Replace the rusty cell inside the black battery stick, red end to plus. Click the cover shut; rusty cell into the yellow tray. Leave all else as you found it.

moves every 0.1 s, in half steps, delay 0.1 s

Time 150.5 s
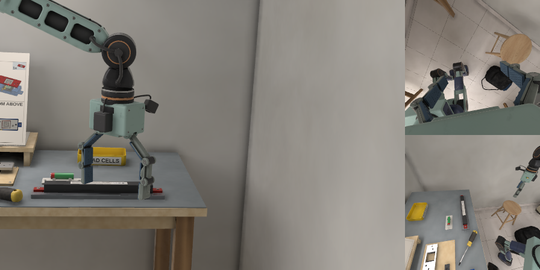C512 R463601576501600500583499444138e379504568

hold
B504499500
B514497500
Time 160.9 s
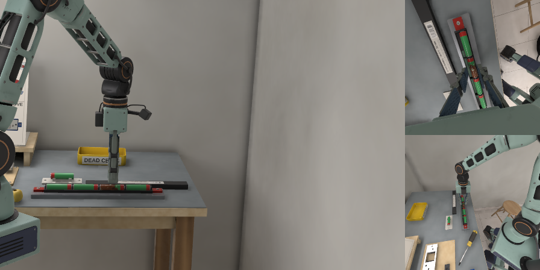C512 R449623685500600500517500401028e411505621

hold
R500506500
R500514500
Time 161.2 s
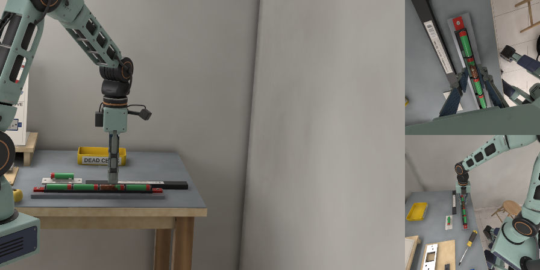C512 R449623685500600500517500401028e411505621

R499520499
R499522499
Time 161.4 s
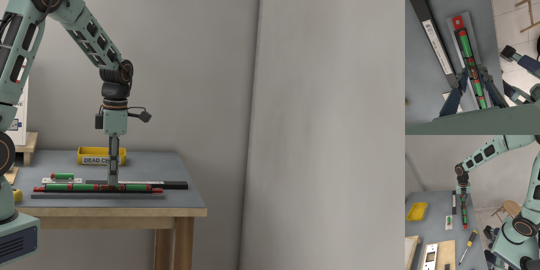C512 R448625685500600500517500401028e411506622

R500518500
R500512500e513504501
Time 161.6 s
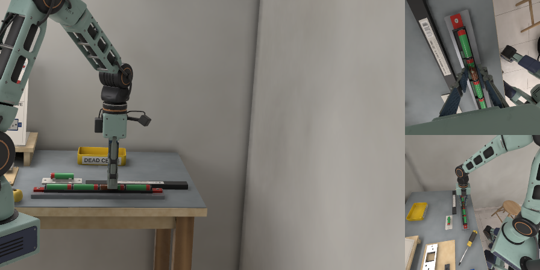C512 R448628685500600500517500401028e412506623

R500506500
hold
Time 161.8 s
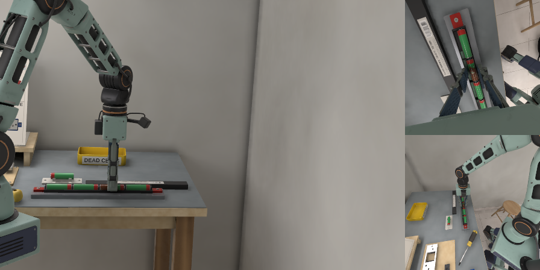C512 R448629685500600500517500401028e413507623

hold
R500500500499500501472
hold
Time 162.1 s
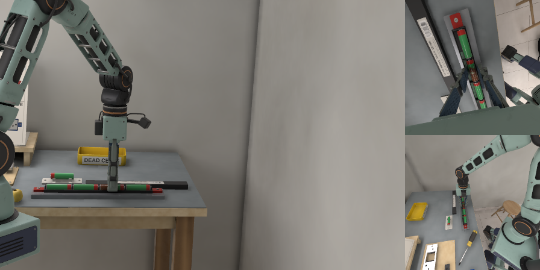C512 R448629685500600500517500401028e414507623

R500502500500500500500
hold
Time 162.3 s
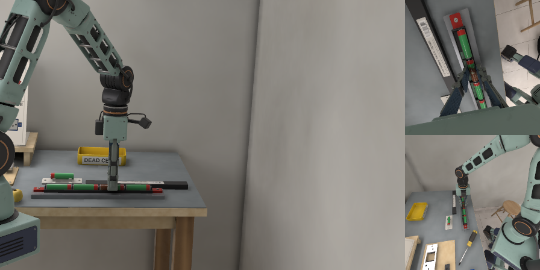C512 R448629685500600500517500401018e414507623

hold
hold
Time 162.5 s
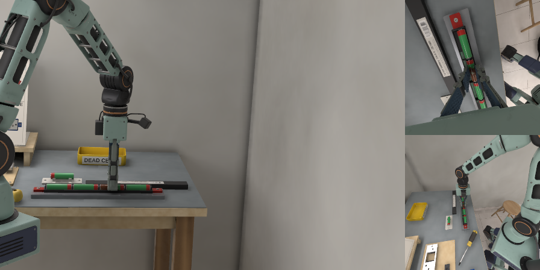C512 R448629685500600500517500401017e414507623

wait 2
R500494500
R499484501
